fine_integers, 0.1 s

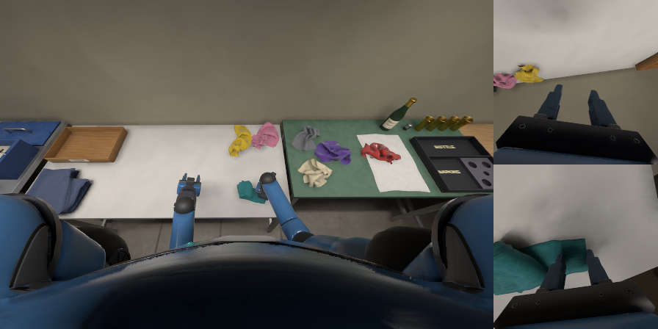R 416 -98 25, 0 0 -100, -34 -94 0, 40. L 450 273 208, 81 18 -56, 1 95 32, 50. Base. Head 0 60. Camera 97 0 950, 50 0 -87, 0 -100 0
41631,-9764,2497,-30941,5424,52,3985,44953,27348,20768,1865,21774,3497,5024,0,0,0,8,10480

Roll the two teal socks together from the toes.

41641,-9763,1871,-30926,5518,54,3985,44937,27358,20796,1865,21773,3497,5024,-4,-13,0,3,10480
